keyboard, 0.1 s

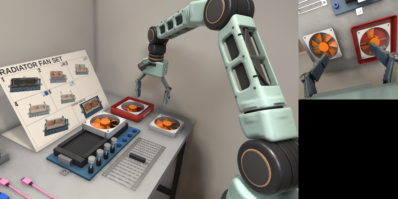R 46 400 873, -1 100 1, -89 -1 46, 123. Base. Camera 505, 4 42 91, 100 -9 0

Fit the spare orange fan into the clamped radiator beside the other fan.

> d17 s13
